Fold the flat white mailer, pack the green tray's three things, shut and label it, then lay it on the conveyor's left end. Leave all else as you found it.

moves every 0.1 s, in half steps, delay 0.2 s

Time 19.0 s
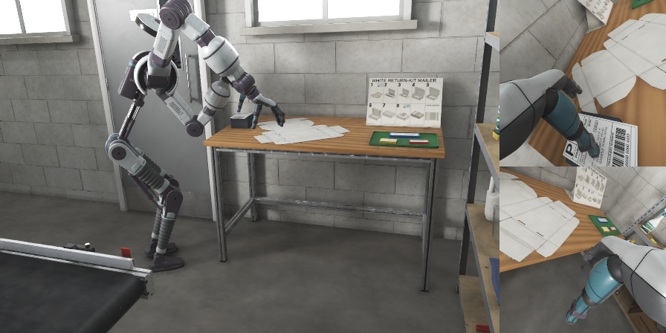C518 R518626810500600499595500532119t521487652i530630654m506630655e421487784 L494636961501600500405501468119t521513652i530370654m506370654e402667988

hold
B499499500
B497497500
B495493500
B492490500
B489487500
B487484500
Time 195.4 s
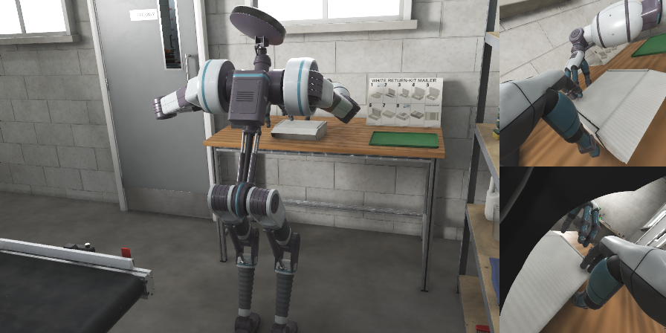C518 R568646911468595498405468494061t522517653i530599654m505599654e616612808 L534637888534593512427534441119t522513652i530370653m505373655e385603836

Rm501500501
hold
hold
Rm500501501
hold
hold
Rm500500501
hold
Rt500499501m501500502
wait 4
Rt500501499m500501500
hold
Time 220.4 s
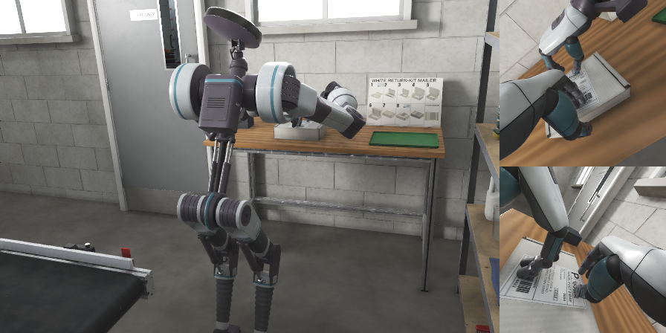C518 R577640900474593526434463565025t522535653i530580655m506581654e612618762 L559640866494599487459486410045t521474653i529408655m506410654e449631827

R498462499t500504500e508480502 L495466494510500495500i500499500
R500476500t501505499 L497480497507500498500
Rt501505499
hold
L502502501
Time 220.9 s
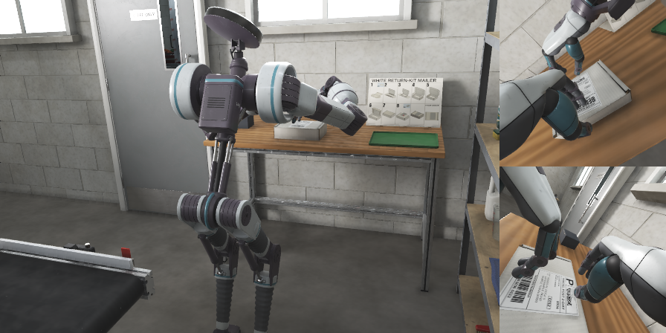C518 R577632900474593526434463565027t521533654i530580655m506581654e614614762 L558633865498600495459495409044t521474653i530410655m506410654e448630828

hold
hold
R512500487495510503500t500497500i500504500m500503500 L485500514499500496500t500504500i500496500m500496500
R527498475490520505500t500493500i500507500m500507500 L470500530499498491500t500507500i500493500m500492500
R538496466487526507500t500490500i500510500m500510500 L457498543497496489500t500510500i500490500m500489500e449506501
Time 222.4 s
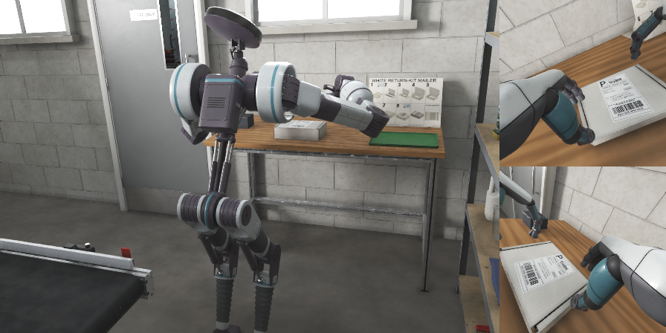C518 R599631879474595515486481597073t521511653i530605655m506605654e633611737 L535632890521597491465499407075t521489653i530395655m506395654e423634826

R529510475490532512500e513496471 L470510535498496487500
R520520483492532512500 L483518528497494489500
R514526490496534513500 L493524523499494489500
R511530493498536514500 L496526520499496489500
R510530495498534512500 L494524519499496491500
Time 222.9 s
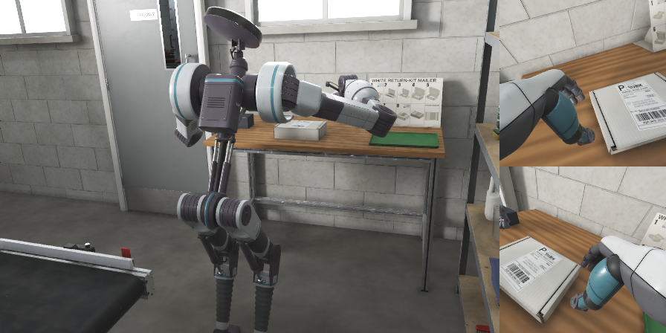C518 R608632871469594513519493598074t521511653i530605655m506605654e637609728 L525634901533594490469500405075t521489653i530395655m506395654e415636823

R506524494499528510500 L495518515499496491500
R506518495500520508500 L499516510500496494500
R503510499499510504500 L498508506
hold
R500500500500500500500
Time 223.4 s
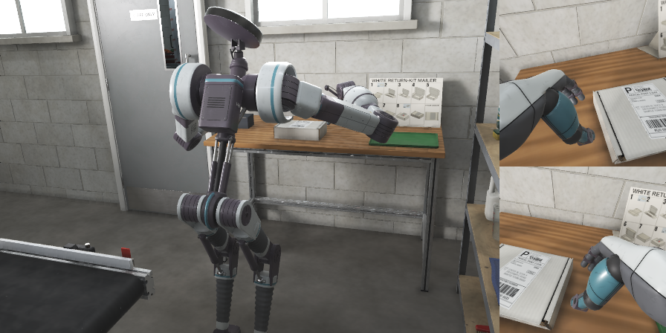C518 R610639870464591521546498589074t521511653i530605655m506605654e637614723 L525639905541591490472501404075t521489653i530395655m506394654e414640820

hold
R498506499 L503506499
R487534500 L509534490e495512490
R477564501 L516562482
R471568506 L522568477498498499500
R470550509 L527552479
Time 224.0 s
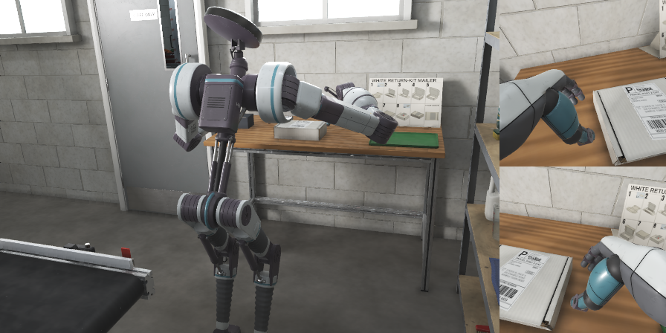C518 R610642870463591522547498588074t521511653i530605655m506605654e636616723 L526642904541591490473502404075t521489653i530395655m506394654e414641819

R472528510e490510512 L528528486
R474510509 L524510491
R481500509 L519502491
R481502507t503499500 L518502491
Rt505499500 Lt505501501
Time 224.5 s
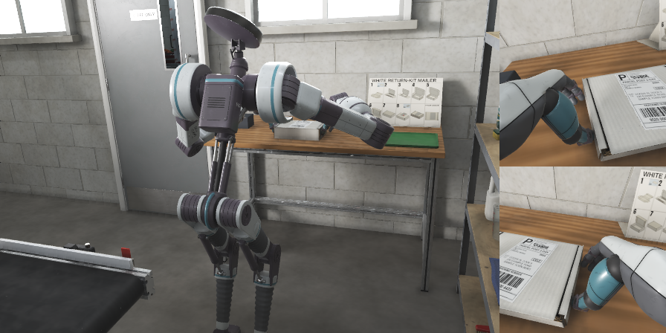C518 R602654872464591521547498588073t518511653i530605655m506605654e633621725 L532653900541591490473501404075t519489653i530395655m506394654e417647815

Rt508499500 Lt507501501
Rt509498501i503500500 Lt509502501i502501500
Rt510499501 Lt510502501i503501500
R488502505t511498501i504500500 Lt511502501
R486492504t512498501i504500500 L513494493t512502501
R486480504t513498501i504500500 L513482493t513502501i503501500
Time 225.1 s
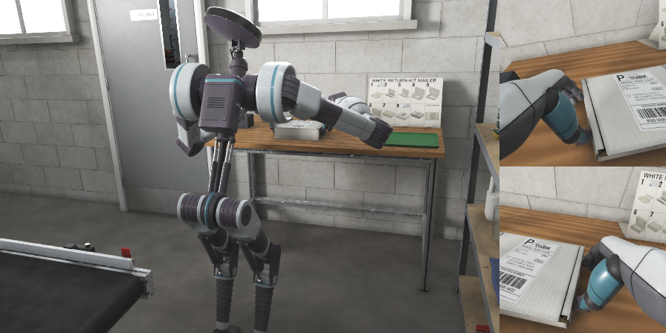C518 R602653872464591521547498588073t516511653i528605654m506605654e633621725 L533653900540591490474501403074t516488653i528394654m506394654e418647815

R486464504t514498501 L511466493t514502501i504501501
R483456501t515498501i504500501 L510456488t515502501
R476452490t515498501 L502452480t516502500
R466450481t516498500 L496448467t516503500
R456444467t516497500i504500500 L487444454t517503500
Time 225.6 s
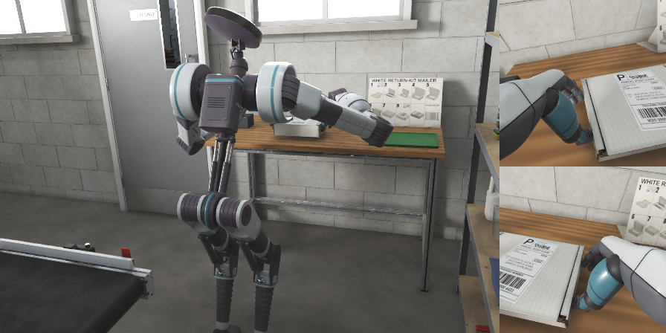C518 R602647872465591521547498588074t517511653i529605654m506605654e634619726 L532647900540591490474501404074t517488653i529394655m506394654e418645817

R449440457t517497500e516482482 L479442445i503501500
R444440451e516480482 L475442438t518502500e467492498
R442442450t518498500i503500500e514482483 L475442438t519502500
R444442451 L475440438
R444444451499500504500t519497500 L475444438t520502501i503501500
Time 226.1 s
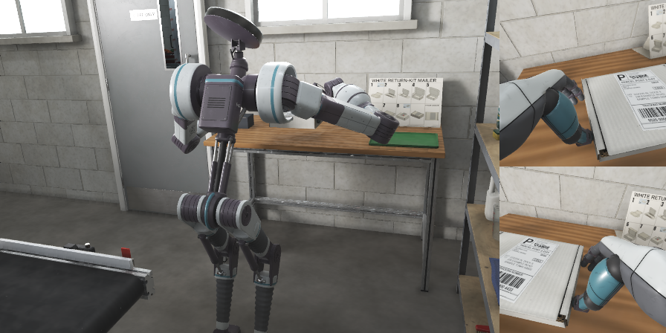C518 R594632862465591521547497588074t518511653i530605655m506605654e638614721 L525632890540591491474502404075t518489653i530395655m506394654e410642817

R445442449 L475442438t520502501
R443442449t520498501 L475444438t521501501
R444442451t521498500i502500500 L475444438499500497500
R445446454 L476446442t522501500i503500500
R451458462t522498500 L484456451
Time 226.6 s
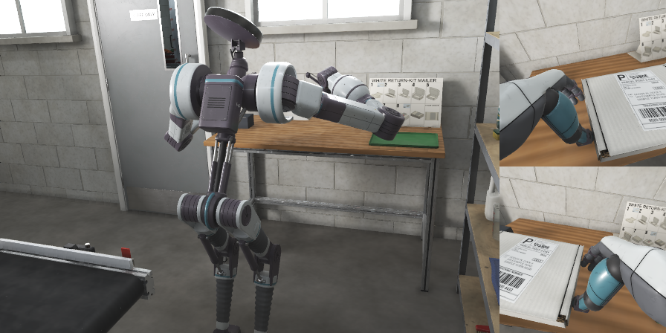C518 R584616847465591521547497588074t518511653i530605655m506605654e642609716 L514617875540591491473502404075t518490653i530396655m506394654e402639817

R460470473t522497500 L493470462t522501499
R472486489t523497500 L505486476t523500499i503499500
L512496487
Rt524498500i502500501
R482500503501502504500 Lt524500500
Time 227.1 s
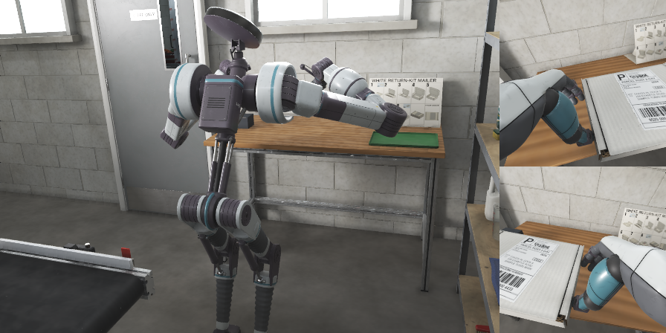C518 R577606837465591521547497588074t519511653i530605654m506605654e643605715 L507606865540591491473502404075t519490653i530395654m506394654e398636818

Rt525498500
Lt525500500i502500500
Ri502500500
Rt525497499 B500500501
Rt526497499 Lt526500499 B500499503
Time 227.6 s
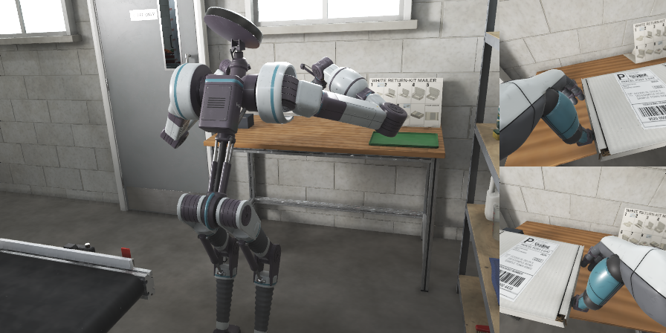C518 R577606837465591521547497588074t519511653i530605655m506605654e643605715 L507606865540591490472502404075t519489653i530394654m506394654e398636818

B501499506
Ri502501500 B501499508
Rt526498499 B501498510
Lt527500499 B501498512
Lt527500500i502501501 B501498514
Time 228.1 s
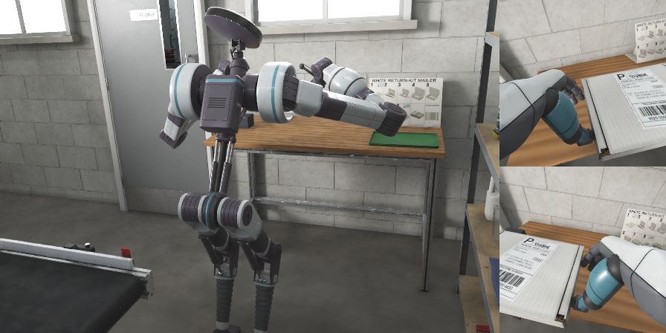C518 R575606839465591520545497589074t520510653i530605655m506605654e643605717 L505606866540591491473502404075t520489653i530394654m506394654e396635817

Lt526500500 B502498515
L515502492499496496500 B502497516
B502497517
B501497517
Li501500500 B501497516
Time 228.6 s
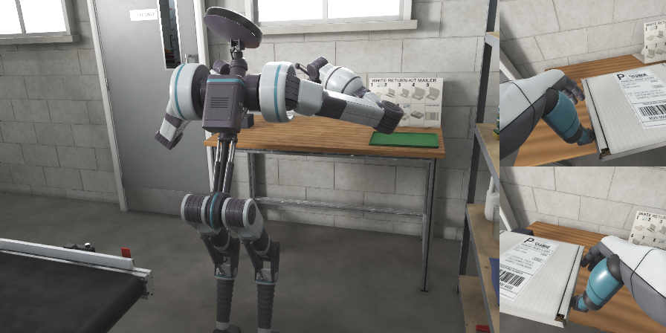C518 R568606845463591518539498592074t520510653i530605655m506605654e643605729 L496606868540591493479502402075t520489653i530395655m506394654e389636812

R480502502 Lt525500499 B502498516
B502498515
Rt525498500 Lt525500499i502500499 B501498514
B501498512
Ri502502500 B501498510
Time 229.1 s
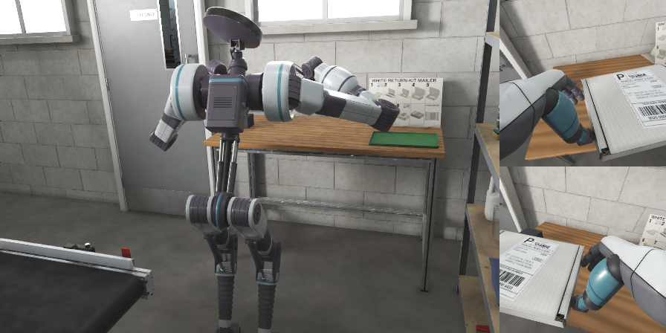C518 R560606850462591516534498594074t520510653i530605655m506605654e642605737 L487606869541591495484502401075t520490653i529395655m506394654e385636807

Rt525498499 Lt524499500 B501498508
Ri502502499 B501499506
Li502500501 B500500504
hold
Lt523500499 B500500501
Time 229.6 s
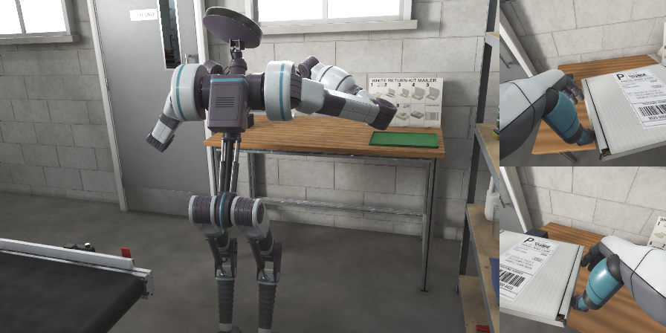C518 R555606853462591514530498595074t520511653i530606654m506605654e641605743 L482606869541591496488502401075t520490653i530395654m506394654e382636804

Rt524498500i501501501 B501499503
R483502501 Li502501500 B501499506
Re496500507 Lt523500500 B501498508
B501498510
Ri502501500 B501498512
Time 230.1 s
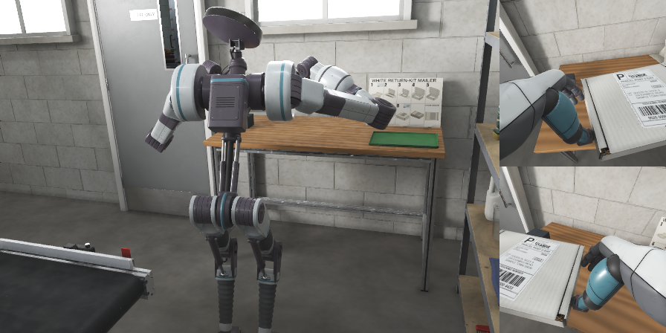C518 R553606854461591513529498596074t520511653i529605654m506605654e641604746 L480606869541591497489502401075t520489653i530394655m506394654e380636802

Lt522499500 B501498513
B501498514
Rt524498499 B501498515
B502497516
B502497517
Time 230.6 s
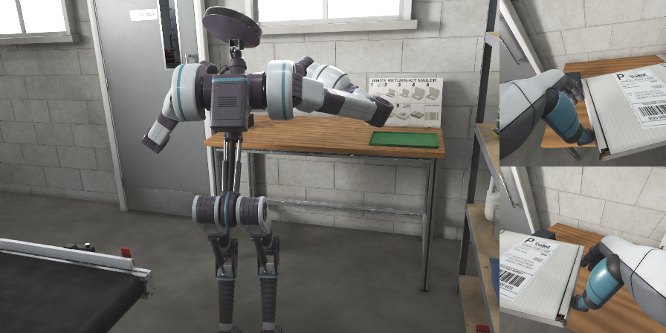C518 R547606858461591512525498597074t520511653i529605654m506605654e640604753 L473606869541591499493502400075t520489653i530395655m506394654e377635798

Rt523498500 Li503501500 B502497517
Ri503501501 Lt521499500 B502497517
B501497517
B501498516
B501498515
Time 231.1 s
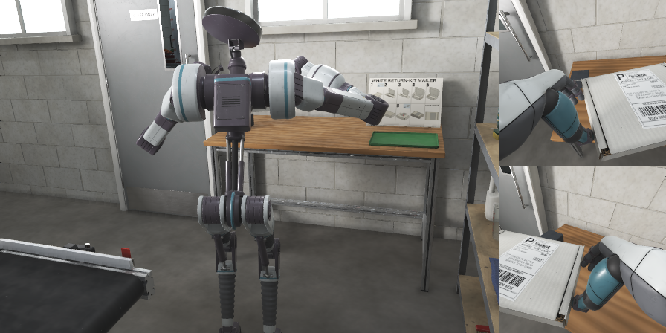C518 R538606862460591510519498598074t520511653i529605654m506605654e637604763 L464606869541591501500502400075t520489653i530394655m506394654e372635792

B502498513
B502498512
Ri502501500 B501498511
Lt520500499 B500498509
Rt522498499 B500499507
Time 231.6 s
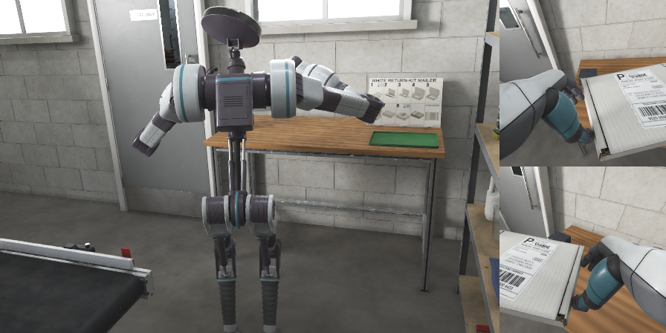C518 R530606866460591508514498599074t520511653i530605655m506605654e634604772 L455606868541591504506502400075t520489653i530394654m506394654e368635787

Lt520500500 B501500504
Ri502501499 B501500502
hold
Rt522498500 B500499502
Li502502501 B500499505
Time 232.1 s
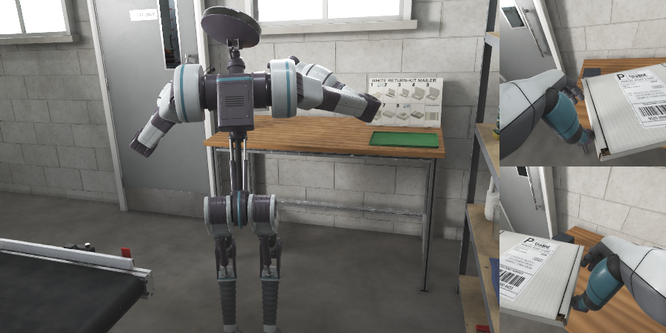C518 R527606867460591507511497599074t520511653i530605655m506605654e633604776 L451606868541591505508502400075t520489653i530394654m506394654e366635784

B500499507
Ri502501501 B501499509
Lt520500500i502502500 B501498510
B501498512
Rt521498500 B501498514
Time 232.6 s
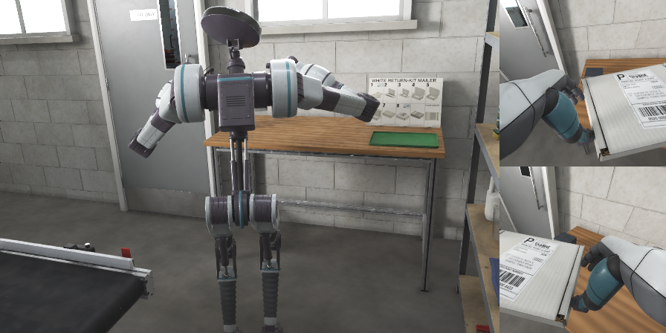C518 R524606868460591506509498600074t520510653i530605654m506605654e632604779 L449606867541591506510502401075t519489653i530395655m506394654e365635782

B502497515
B502497516
B502497516
B502497517
B502498517
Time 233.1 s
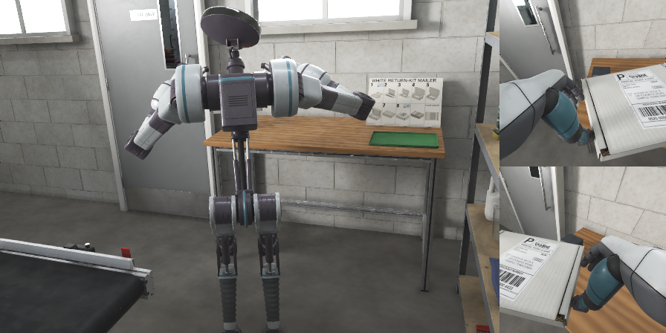C518 R516606870459591504504498600074t520511653i530605655m506605654e628604787 L441606866540591508515502401075t519489653i530395655m506394654e362635776

Rt521499501 B501498517
Li502501499 B501497516
Ri503502500 B501497515
B502498514
Rt508500500i501498500m500499500 Lt520499500 B502498513
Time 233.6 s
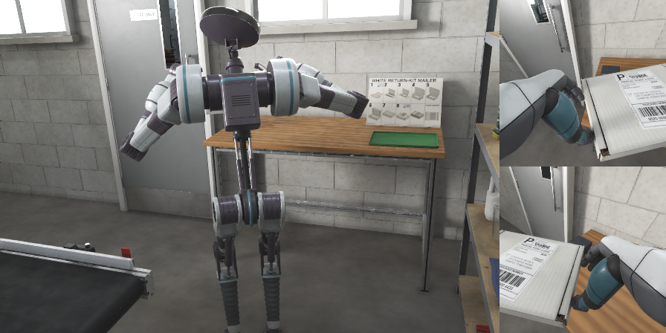C518 R505606873459591501498498600074t519511654i530605655m506605654e624604797 L431606864540591511522502402075t519489653i530395655m506394654e358635769

Rt504506500i500494500m500497500 B501498511
Rt503512499i500490500m500495499 Li502502501 B500499509
B500499507
Rt508507500i502492500m500499500 B501499505
Rt509500500i503494500m500502500 Lt517498500
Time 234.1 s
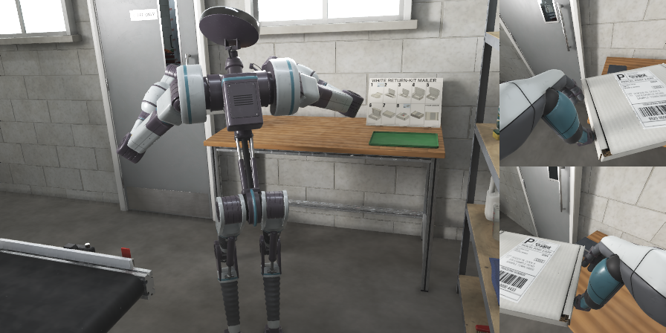C518 R498606874459591499494498600070t514514653i527607654m506603654e619604804 L425606862539591513526502404075t521490653i530395654m506394654e356636764

Rt509496501i503497500m500503501 B500500502
Rt509495501 Lt516497500 B500499504
Rt509494501i503498500m500502500 Lt515497500 B501498508
Ri503499500 Li502500500 B501498512
Rt509494501 B502498517
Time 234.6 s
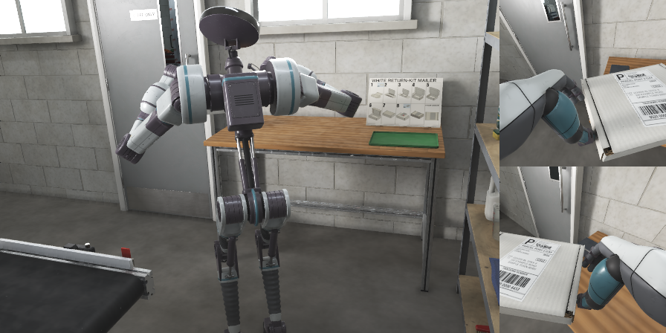C518 R496606875459591499494498600065t512519652i527605654m506604654e618604807 L423606861539591513528502404075t522490653i530395655m506394654e355636762

Lt514497500 B502497521
Rt509494501 B503496526
Lt514496500 B503495530
Lt513496501 B503494534
Ri503500501 B504493538
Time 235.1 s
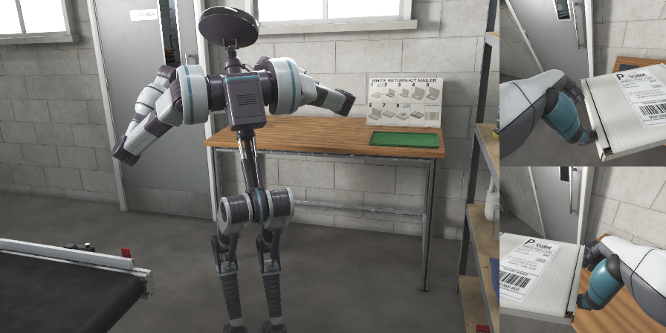C518 R484606876459591496487498599066t512518652i527605654m506605654e611604816 L413606857538591516535502406075t522490653i530395654m506394654e352636754

Rt509494502 B504493542
B505493545
Lt513497500 B505492549
Lt505499500i501502500m500501500 B506492553
Lt502496500i500504500m500502500 B506491557
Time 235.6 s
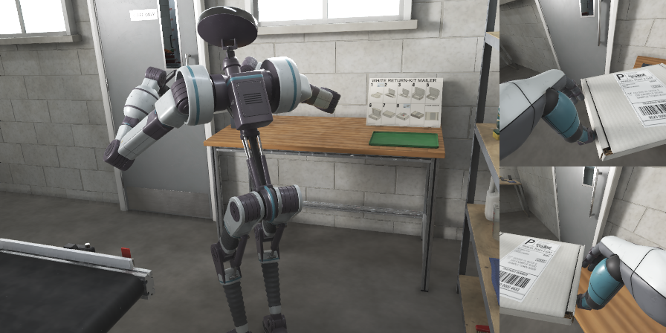C518 R458606875460591490471498596066t512518653i527605655m506605654e590604841 L391606845535591522550502413075t521489654i530395654m506394654e348636731

Lt501492500i500506500m500503500 B506490560
Lt503493500 B506490563
Rt508495500 Lt505495500i502505500m500501500 B507490566
Rm500501500 Lt506498500i503504500m500499500 B508489569
Lt506500500i503503500 B508488571
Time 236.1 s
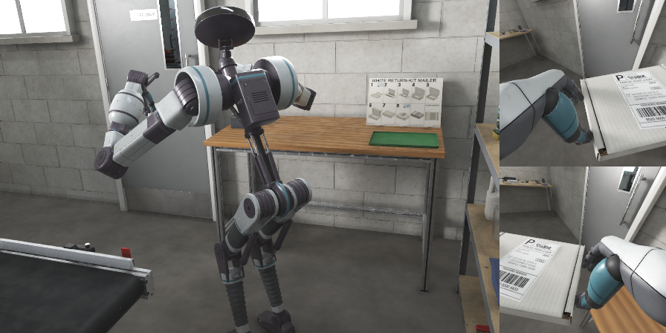C518 R426606869463591482452498588067t514516653i527603655m506605654e565605860 L367606826530591529567502426070t516486653i527395654m506397654e348636708

Lt506501500i503502500 B508488573
Li503501500m500499500 B508488576
Lt506502501 B508488578
Lm500499500 B508488580
B509487582
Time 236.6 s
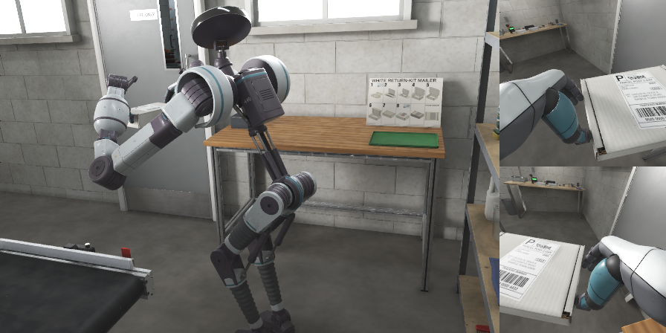C518 R386606850469591472430498571068t514516652i527603655m506605654e523605880 L341606793521591536585502448070t515486652i527395654m506396654e355636674

B509487583
Lt506503500i503500501 B509487584
B509487585
B509486586
B510486586
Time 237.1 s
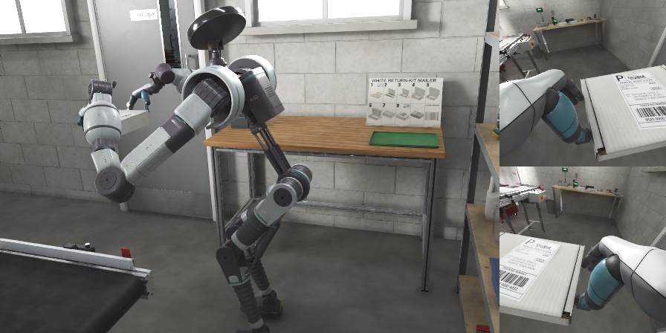C518 R346606813480591463410498543068t514516652i527603655m506605654e459605886 L323606743507591541598502480071t515486653i527395654m506395654e379636633

B510486586
B509487586
B509487586
B509486586
B509486586
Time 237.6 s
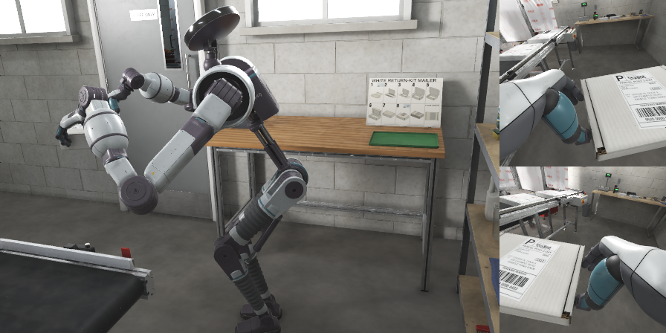C518 R323606772492591459401498515068t514516652i527603655m506605654e415604877 L321606698494591541600502509071t515486652i527395655m506395654e404636612

B509487585
B510487583
B509487582
B509487581
B508488579
